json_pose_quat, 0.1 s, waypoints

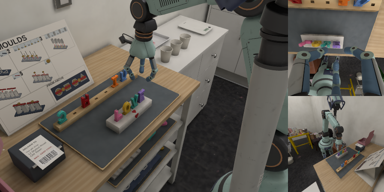R 449 74 166, 0 1 -100, -18 -98 -1, 49, tips 0 -32 146, 28 16 146, -27 16 147. Base. Camera -165 550 691, 60 -49 -63, -60 -80 5
{"arm": {"position": [0.449, 0.074, 0.166], "rotation": [0.007, -0.996, 0.093, -0.001], "gripper": 0.049, "thumb": [0.000, -0.032, 0.146], "index": [0.028, 0.016, 0.146], "middle": [-0.027, 0.016, 0.147]}, "base": [0.000, 0.000, 0.000]}

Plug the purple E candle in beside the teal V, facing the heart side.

{"arm": {"position": [0.449, 0.073, 0.189], "rotation": [0.001, -0.996, 0.092, 0.003]}, "base": [-0.001, 0.000, 0.000]}
